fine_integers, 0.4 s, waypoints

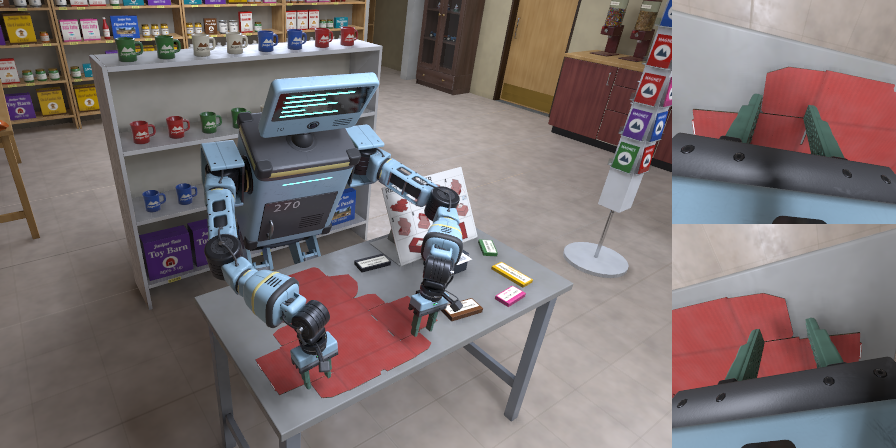R 655 -173 48, -1 11 -99, 13 -99 -11, 50. L 605 189 48, 3 -11 -99, 13 -99 11, 51. Base. Camera 1466 -546 1014, -78 39 -49, 43 90 4
65470,-17272,4755,-30265,-1987,30,5026,60543,18889,4823,30215,1941,292,5050,0,0,0

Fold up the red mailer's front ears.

65652,-16564,756,-30273,-1988,49,5026,60375,19891,981,30217,1958,259,5050,-5,-10,0
